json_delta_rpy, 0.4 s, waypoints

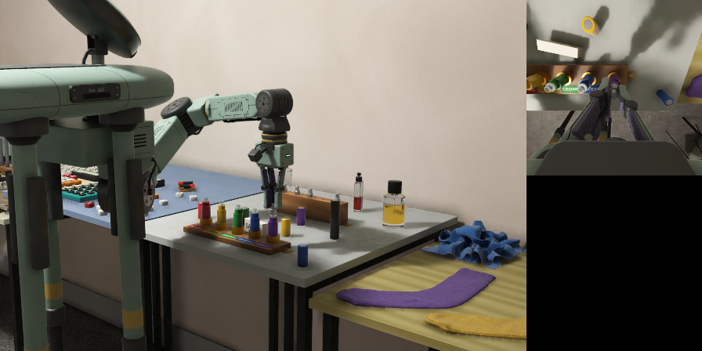R 496 -241 122, 2 0 -100, -9 -100 0, 11. Base. Camera -848 -1199 512, 79 58 -19, 60 -80 0

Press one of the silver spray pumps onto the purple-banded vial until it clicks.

{"arm": {"position": {"x": 0.1, "y": -0.1, "z": -7.6}, "rotation": {"roll": 0.0, "pitch": 0.4, "yaw": 0.0}, "grip": 0.00}, "base": {"forward": -0.2, "left": 0.1, "turn_left": 0.0}}
